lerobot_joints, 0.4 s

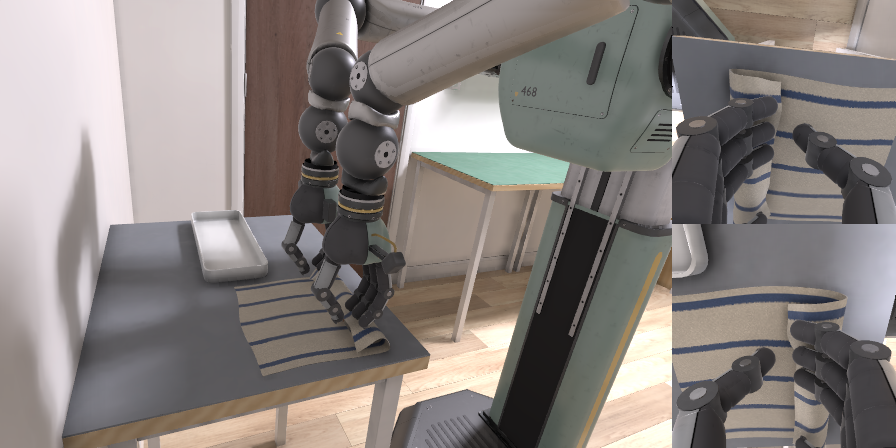R joints 98 16 -116 94 -65 6 -15, 521 -66 55, -1 0 -100, -100 -4 1, 13, tips 0 -16 145, 23 14 147, 0 15 146, -23 15 147. L joints 101 17 -120 96 -62 7 -10, 519 82 56, 0 0 -100, 100 4 0, 14, tips 0 16 145, 23 -14 147, 0 -15 147, -23 -15 147. Torso joints 711. Base. Camera 751 528 380, -38 -85 -36, -92 37 9
{"right_j1.pos": 98.0, "right_j2.pos": 16.0, "right_j3.pos": -116.3, "right_j4.pos": 93.6, "right_j5.pos": -65.2, "right_j6.pos": 6.4, "right_j7.pos": -15.0, "right_grip.pos": 11, "right_thumb_x.pos": 0.0, "right_thumb_y.pos": -16.4, "right_thumb_z.pos": 145.0, "right_index_x.pos": 23.0, "right_index_y.pos": 14.3, "right_index_z.pos": 146.6, "right_middle_x.pos": 0.0, "right_middle_y.pos": 14.7, "right_middle_z.pos": 146.4, "right_ring_x.pos": -23.0, "right_ring_y.pos": 14.6, "right_ring_z.pos": 146.8, "left_j1.pos": 100.7, "left_j2.pos": 16.9, "left_j3.pos": -120.2, "left_j4.pos": 95.9, "left_j5.pos": -62.3, "left_j6.pos": 7.5, "left_j7.pos": -9.9, "left_grip.pos": 11, "left_thumb_x.pos": 0.0, "left_thumb_y.pos": 16.5, "left_thumb_z.pos": 144.8, "left_index_x.pos": 23.0, "left_index_y.pos": -14.3, "left_index_z.pos": 146.5, "left_middle_x.pos": 0.0, "left_middle_y.pos": -15.1, "left_middle_z.pos": 146.7, "left_ring_x.pos": -23.0, "left_ring_y.pos": -14.8, "left_ring_z.pos": 146.7, "t1.pos": 711.2, "forward.pos": 0.0, "left.pos": 0.0, "turn_left.pos": 0.0}

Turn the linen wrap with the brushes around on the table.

{"right_j1.pos": 97.1, "right_j2.pos": 13.4, "right_j3.pos": -117.2, "right_j4.pos": 85.3, "right_j5.pos": -64.7, "right_j6.pos": 8.9, "right_j7.pos": -19.9, "right_grip.pos": 18, "right_thumb_x.pos": 0.0, "right_thumb_y.pos": -22.1, "right_thumb_z.pos": 144.8, "right_index_x.pos": 23.0, "right_index_y.pos": 20.9, "right_index_z.pos": 146.4, "right_middle_x.pos": 0.0, "right_middle_y.pos": 20.6, "right_middle_z.pos": 146.3, "right_ring_x.pos": -23.0, "right_ring_y.pos": 20.6, "right_ring_z.pos": 146.6, "left_j1.pos": 99.7, "left_j2.pos": 14.8, "left_j3.pos": -121.1, "left_j4.pos": 87.9, "left_j5.pos": -61.9, "left_j6.pos": 10.2, "left_j7.pos": -14.8, "left_grip.pos": 19, "left_thumb_x.pos": 0.0, "left_thumb_y.pos": 22.6, "left_thumb_z.pos": 144.6, "left_index_x.pos": 23.0, "left_index_y.pos": -20.9, "left_index_z.pos": 146.4, "left_middle_x.pos": 0.0, "left_middle_y.pos": -21.1, "left_middle_z.pos": 146.5, "left_ring_x.pos": -23.0, "left_ring_y.pos": -20.7, "left_ring_z.pos": 146.6, "t1.pos": 711.2, "forward.pos": 0.1, "left.pos": -0.1, "turn_left.pos": 0.0}
